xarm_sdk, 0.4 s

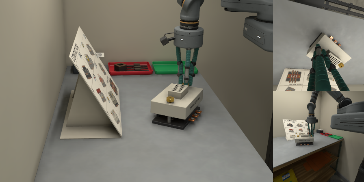R 423 138 951, 0 0 -100, -79 62 0, 23. Base. Camera 722 1446 1427, -9 -93 -36, -100 9 1
arm.set_servo_cartesian([422.6, 137.6, 951.4, 179.9, 0.1, -128.0])
arm.set_gripper_position(155)
base.move(0.0, 0.0, 0.0)

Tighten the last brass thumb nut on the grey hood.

arm.set_servo_cartesian([422.5, 137.6, 951.4, 179.9, 0.1, -113.0])
arm.set_gripper_position(255)
